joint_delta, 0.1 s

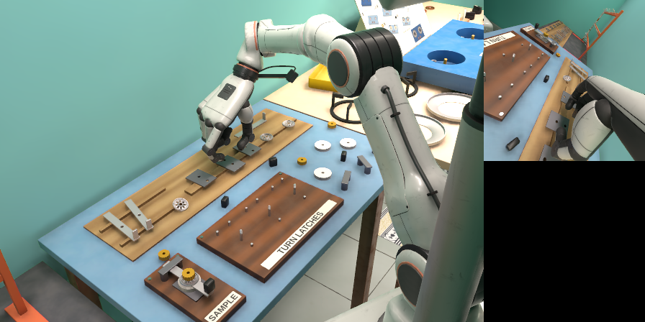R joints 2 39 70 2 105 -151, 656 95 42, 1 1 -100, -32 95 1, 28, tips 23 32 155, 23 101 156, 9 62 105, -14 57 94, -30 55 85. Torso joints 359. Base. Camera -288 490 736, 75 -34 -57, -44 -90 -4

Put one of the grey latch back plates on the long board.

R495520478474528468501t500500500i500501500m500500500r500500500l500500500
